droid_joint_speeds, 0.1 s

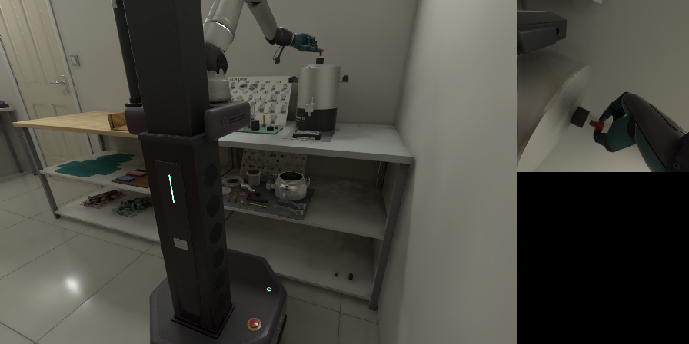R joints 7 36 6 77 -99 50 30, 704 -222 1156, 0 -97 -25, 100 0 1, 9, tips 15 31 125, 15 63 125, 6 45 63, -10 43 55, -22 42 50. Torso joints 663. Base. Camera -598 -419 1044, 86 35 -37, 37 -93 -2

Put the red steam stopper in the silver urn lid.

[-0.01, 0.00, -0.01, 0.02, -0.01, 0.00, 0.02, 1.00, 0.000, 0.000, 0.000, 0.000, 0.000, 0.000, 0.000, 0.000, 0.000, 0.000, 0.000, 0.000, 0.000, 0.000, 0.000, 0.000, 0.000, 0.000, 0.00]
